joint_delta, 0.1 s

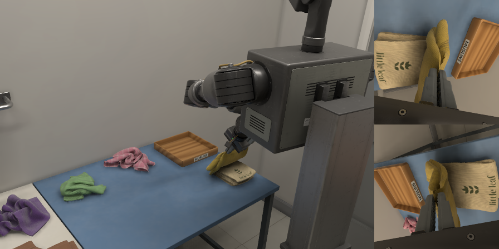R joints 65 38 -106 113 -34 -51 40, 485 -163 963, 49 21 -85, -85 -11 -52, 6. L joints 68 -9 -110 89 -79 -53 112, 463 -42 962, 53 -2 -85, 84 18 52, 3. Torso joints 945. Base. Camera -722 855 1755, 79 -45 -41, -48 -88 4

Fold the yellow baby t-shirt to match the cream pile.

R543465525487376540621501 L570527478537560579465498 B500500500
